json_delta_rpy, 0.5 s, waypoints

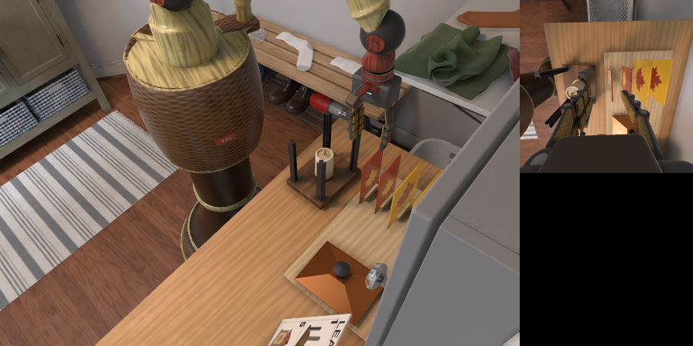R 453 294 234, 2 2 -100, 93 37 2, 62. Camera 973 -172 956, -60 20 -78, 44 89 -10

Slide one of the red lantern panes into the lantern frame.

{"arm": {"position": {"x": 11.7, "y": 8.9, "z": -15.1}, "rotation": {"roll": -0.1, "pitch": -0.8, "yaw": -0.3}}}
